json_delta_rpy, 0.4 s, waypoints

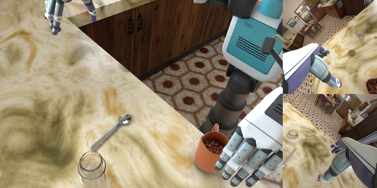R 563 -285 321, 0 0 -100, 100 0 0, 91, tips 15 -10 122, 19 103 119, 4 88 123, -13 94 122, -28 96 101. L 512 201 284, 0 0 -100, -100 0 0, 93, tips 15 10 122, 21 -103 119, 4 -105 123, -13 -106 119, -28 -102 98. Camera 810 234 658, -48 -48 -73, -75 66 6

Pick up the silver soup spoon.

{"right": {"position": {"x": 0.0, "y": 0.0, "z": -0.1}, "grip": 0.70, "thumb": {"thumb_x": -0.1, "thumb_y": 0.4, "thumb_z": 0.1}, "index": {"index_x": -3.5, "index_y": 0.0, "index_z": 0.1}, "middle": {"middle_x": 2.5, "middle_y": -50.9, "middle_z": -35.1}, "ring": {"ring_x": 4.2, "ring_y": -62.4, "ring_z": -43.1}, "little": {"little_x": 9.9, "little_y": -63.1, "little_z": -28.7}}, "left": {"position": {"x": 0.0, "y": -0.1, "z": 0.0}}}
